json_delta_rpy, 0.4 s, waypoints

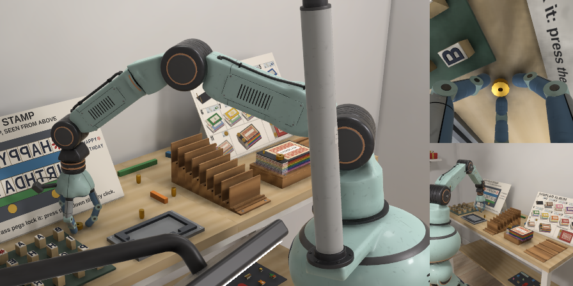R 584 221 16, 0 1 -100, 41 -91 -1, 35, tips 0 -26 146, 22 13 146, -22 13 146. Base. Camera -511 1205 821, 52 -76 -38, -82 -57 1

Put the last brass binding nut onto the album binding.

{"arm": {"position": {"x": 0.0, "y": 0.1, "z": 0.1}, "grip": 0.15, "thumb": {"thumb_x": 0.0, "thumb_y": 9.1, "thumb_z": 0.0}, "index": {"index_x": -5.8, "index_y": -3.1, "index_z": 0.0}, "middle": {"middle_x": 5.2, "middle_y": -3.4, "middle_z": 0.0}}}
